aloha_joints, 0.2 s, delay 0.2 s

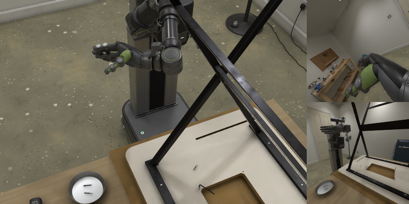R joints 147 -13 -28 74 122 100 5, 412 -412 470, 5 -99 -13, -100 -6 2, 83, tips 16 -2 113, 25 100 110, 7 102 114, -11 102 110, -29 98 91. Torso joints 639. Camera 1248 -621 1218, -61 28 -74, 40 92 1
[2.563, -0.220, -0.492, 1.299, 2.136, 1.746, 0.089, 1.00, 0.016, -0.002, 0.113, 0.025, 0.100, 0.110, 0.007, 0.102, 0.114, -0.011, 0.102, 0.110, -0.029, 0.098, 0.091, 0.639]

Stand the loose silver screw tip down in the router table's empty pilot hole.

[2.562, -0.219, -0.491, 1.296, 2.137, 1.747, 0.087, 0.84, 0.016, -0.002, 0.113, 0.020, 0.100, 0.110, 0.006, 0.061, 0.101, -0.013, 0.069, 0.109, -0.028, 0.079, 0.097, 0.639]
